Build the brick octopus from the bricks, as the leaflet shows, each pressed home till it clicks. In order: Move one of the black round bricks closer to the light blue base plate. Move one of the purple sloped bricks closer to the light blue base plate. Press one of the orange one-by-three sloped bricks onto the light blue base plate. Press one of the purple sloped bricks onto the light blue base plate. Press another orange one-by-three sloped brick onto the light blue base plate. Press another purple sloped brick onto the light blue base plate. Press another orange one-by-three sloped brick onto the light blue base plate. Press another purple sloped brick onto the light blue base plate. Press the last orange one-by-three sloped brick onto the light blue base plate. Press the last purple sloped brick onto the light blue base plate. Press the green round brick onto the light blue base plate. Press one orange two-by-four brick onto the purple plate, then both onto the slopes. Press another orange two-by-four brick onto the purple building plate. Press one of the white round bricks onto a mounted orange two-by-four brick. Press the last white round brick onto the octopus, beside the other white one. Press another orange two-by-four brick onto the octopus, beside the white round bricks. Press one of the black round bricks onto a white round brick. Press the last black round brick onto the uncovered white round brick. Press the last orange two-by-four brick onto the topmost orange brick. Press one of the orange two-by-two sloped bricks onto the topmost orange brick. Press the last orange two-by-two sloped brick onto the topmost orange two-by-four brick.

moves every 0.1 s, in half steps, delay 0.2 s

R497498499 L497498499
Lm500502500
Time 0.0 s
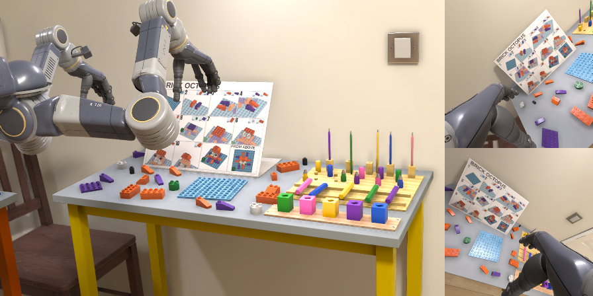C515 R477566636500600500558500581096t515488623i521606624m504606625r487607622l472604602e462564555 L402581696500600500442500419096t515512623i521394624m504394625r487393622l472396602e376580620

Li498500500m500519499r500511501l500502501
Li496500500m500544485r500542494l502524507
Li495500500m501555462r502563467l506554496
Lm502540457r503550448l507560468
Li498500500m502517470l505537455
Ll501510465
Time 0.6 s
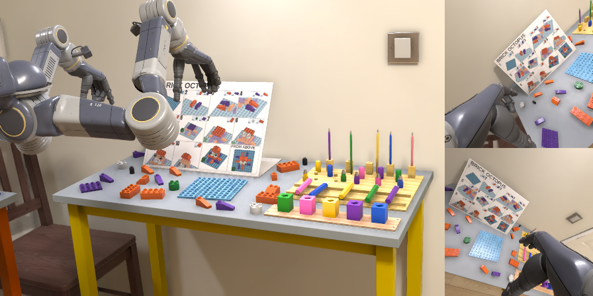C515 R477566636500600500558500581096t515488623i521606624m504606625r487607622l472604602e462564555 L402581696500600500442500419076t515512623i517395624m505448599r488451602l476439605e376580620

Lm500501494l500500486
Lt500499500i500501500m500500495r500499495l500499494
R493496494500496500500 Lt500491501i500509501
R489490487500492500500 Lt500486501i500512501
R483498479500486500500 Lt500485501i500515501
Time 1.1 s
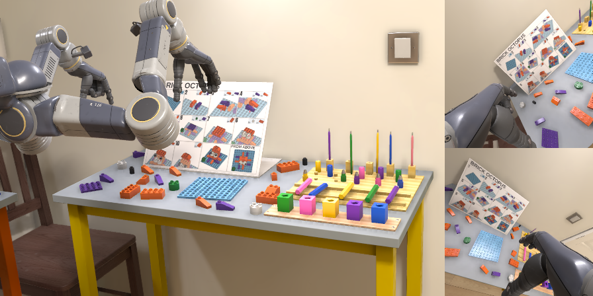C515 R477566636500600500558500581096t515488623i521606624m504606625r487607622l472604602e462564555 L402581696500600500442500419070t515511623i515396624m506457575r490460568l479461561e376580620

R478514470499478498500 Lt500487500i500514500
R481526469500472500500 Lt500487500i500513500
R488530475500468500500 Lt500487500i500512500
R496528484500468500500 Lt500488500i500512500
R500518496500468500500 L496500501t500490500i500511500
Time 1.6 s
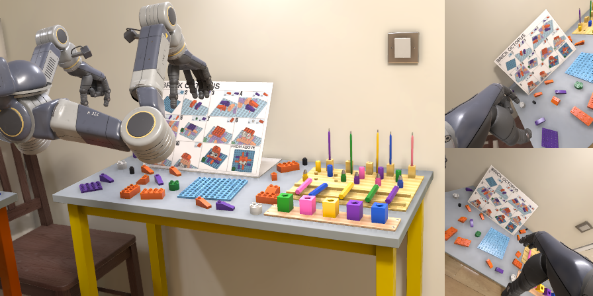C515 R474568630500600500544500590096t515488623i521606624m504606625r487607622l472604602e460570550 L402581696500600500442500419039t515491624i515417625m506457574r490460566l479461560e376580620

R487500501500468500500e501504502 Lt500492500i500505500
R465482499500468500500e503486501 Lt500498500i500504500
R450472494500474500500e499470486 Lt500497500
R445470491500480500500e498472484 Lt500497499i500505499r500500499
R453480490500486500500e498484488 Lt501488497i501512497m500500497r500500497l500500498
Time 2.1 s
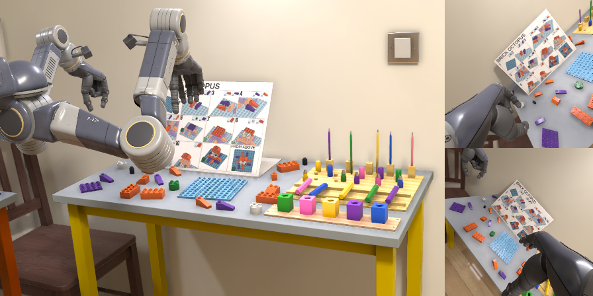C515 R471571628500600500514500599096t515488623i521606624m504606625r487607622l472604602e459574549 L402581696500600500442500419018t515477624i516430625m506457574r490460566l479461560e376580620

R466492494500492500500e496488491 Lt500497499i500503499m500499500r500500499l501500500
R480498497500496500500e496494491 Lt500493499i500506499m500500498r500500498l500500498
Lt499506502i499493502m500500502r500500502l500500501
hold
R496498500
